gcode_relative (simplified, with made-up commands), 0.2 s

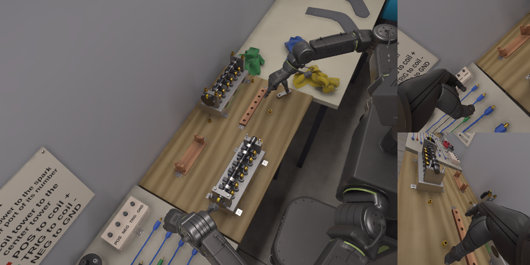R 440 -273 142, -6 9 -99, 77 64 1, 60, tips 13 -10 103, 13 88 104, 6 36 62, -9 34 55, -18 33 50. L 523 399 211, 1 0 -100, -100 10 -1, 20, tips 13 -17 104, 13 -62 105, 6 -36 62, -9 -34 56, -18 -33 50. Base. Camera 275 560 1108, 33 -45 -83, -88 -46 -10

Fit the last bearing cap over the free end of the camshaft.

T1 G91 G1 X-1.3 Y-38.7 Z-25.3 A-1.3 B-0.9 C3.6 S59.5
T2 G91 G1 X0.0 Y0.0 Z0.0 A0.0 B0.0 C0.0 S20.1
